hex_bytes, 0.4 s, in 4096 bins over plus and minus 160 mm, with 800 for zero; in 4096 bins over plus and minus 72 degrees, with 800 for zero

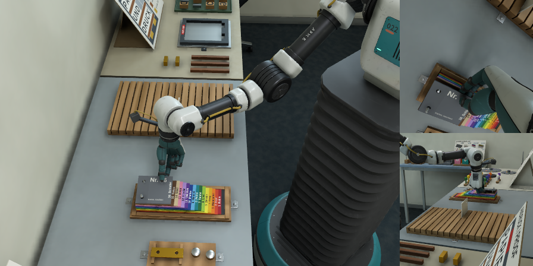R -114 974 711, -13 67 -73, 10 75 66, 0, tips 15 40 124, 25 55 126, 6 55 126, -10 43 56, -22 42 51. Base. Camera 1853, 0 74 68, 100 0 0

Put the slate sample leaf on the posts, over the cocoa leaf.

7A18AF7C9800800800E7D7F67AB80980A85F80D802856807800800800800800800800800800
